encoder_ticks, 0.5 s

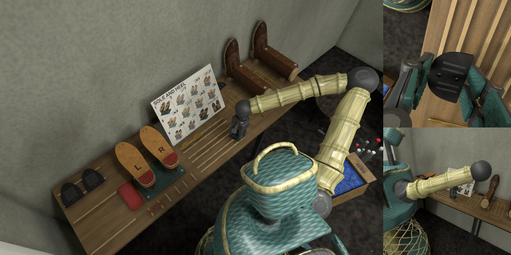R joints 129 47 46 131 -78 -64 -38, 552 -184 81, 1 0 -100, 94 33 1, 48. Torso joints 613. Base. Camera -57 279 1299, 51 -17 -84, -35 -94 -3
3512,2585,2576,3538,1156,1321,1616,48,613,0,0,2048

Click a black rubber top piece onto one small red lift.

3519,2445,2674,3522,1250,1327,1716,43,613,0,0,2048
